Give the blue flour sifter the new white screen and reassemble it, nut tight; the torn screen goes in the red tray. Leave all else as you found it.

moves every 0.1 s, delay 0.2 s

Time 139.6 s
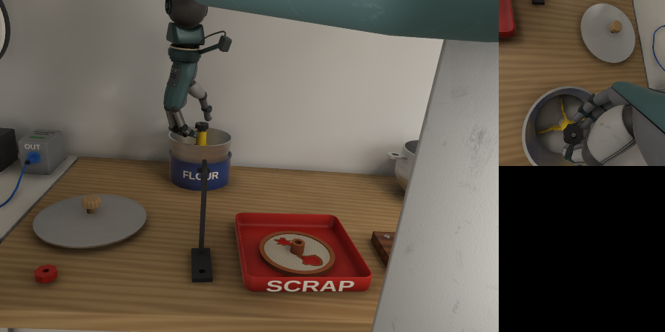C523 R478568463538579548447561441034t515522625i523571625m506571625e500442407

R508499500499448499500t500505500i500495500m500495500
R507499502500460500500t500505500i500495500m500495500
R504500502500476500500t500505500i500495500m500495500
R501500501500489500500t500502500i501500500m501500500
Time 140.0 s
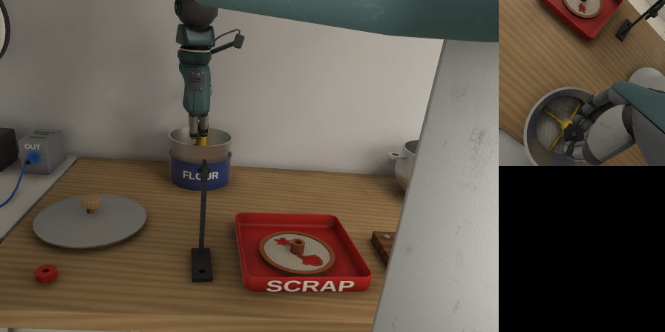C523 R480567463493580560509560421024t515527625i523566625m506567625e502438407

Rt500504499i500498499m500498499
R500500501t500508497i499496498m500496498
Rt500511496i499493498m500494497
Rt500510497
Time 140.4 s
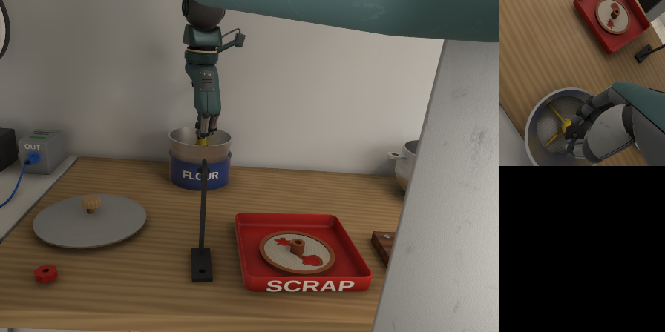C523 R480567463480580557526560425021t516530625i524565626m506565626e504437408

R500500500500501500500i499493499m500493498
R500500500500509500500i499493498
R499500499500520500500
R496500498500536500500
